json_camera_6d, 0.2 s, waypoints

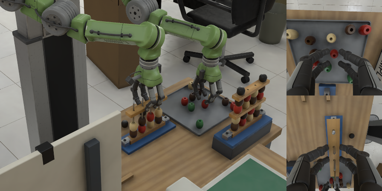R 13 26 1515, -3 82 57, -68 -43 59, 22, tips 18 -19 146, 18 19 146, -18 19 146, -18 -19 146. L 239 6 1712, -2 83 56, 68 43 -60, 22, tips 19 19 146, 18 -19 147, -18 -19 146, -18 19 146. Base. Camera 1019, 3 -82 -57
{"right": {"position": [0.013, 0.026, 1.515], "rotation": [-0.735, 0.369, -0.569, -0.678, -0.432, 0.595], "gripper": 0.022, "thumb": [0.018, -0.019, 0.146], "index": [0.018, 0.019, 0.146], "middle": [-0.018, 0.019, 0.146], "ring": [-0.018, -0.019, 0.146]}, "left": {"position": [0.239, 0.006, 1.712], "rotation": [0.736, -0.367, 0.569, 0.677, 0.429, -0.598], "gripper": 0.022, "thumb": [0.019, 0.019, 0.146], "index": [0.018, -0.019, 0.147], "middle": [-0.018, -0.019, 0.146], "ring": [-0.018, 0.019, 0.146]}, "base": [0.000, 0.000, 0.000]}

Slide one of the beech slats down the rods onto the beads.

{"right": {"position": [0.012, 0.047, 1.530], "rotation": [-0.741, 0.361, -0.566, -0.671, -0.433, 0.602], "gripper": 0.007, "thumb": [0.018, -0.004, 0.140], "index": [0.018, -0.002, 0.138], "middle": [-0.018, -0.002, 0.138], "ring": [-0.018, 0.003, 0.137]}, "left": {"position": [0.239, 0.007, 1.712], "rotation": [0.732, -0.371, 0.572, 0.681, 0.430, -0.593], "gripper": 0.022, "thumb": [0.019, 0.019, 0.146], "index": [0.018, -0.019, 0.146], "middle": [-0.018, -0.019, 0.146], "ring": [-0.018, 0.019, 0.146]}, "base": [0.000, 0.000, 0.000]}
